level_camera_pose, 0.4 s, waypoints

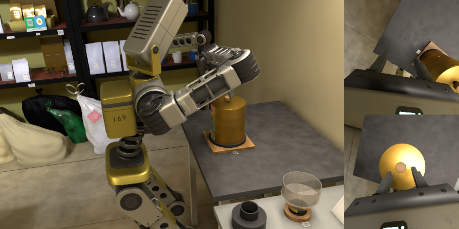R 196 521 1219, 32 92 25, 62 0 -78, 52. L 145 538 1454, 10 99 5, 53 -1 -85, 71. Base. Camera 1566, -3 45 89, 100 6 0
R549630555532592525562500422052 L536635613510599505553499415071 B500500500

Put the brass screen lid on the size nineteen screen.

R540629536521597512551500414069
